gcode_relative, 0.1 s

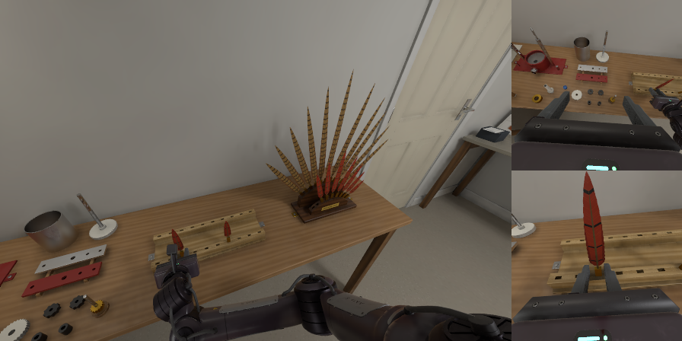R 552 87 51, 87 0 -50, 0 -100 0, 26. L 387 419 326, 71 0 -70, 0 -100 0, 100. Base. Head -20 35. Camera 136 -27 646, 77 -28 -58, -34 -94 0

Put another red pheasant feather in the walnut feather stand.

T1 G91 G1 X-0.1 Y-0.4 Z0.0
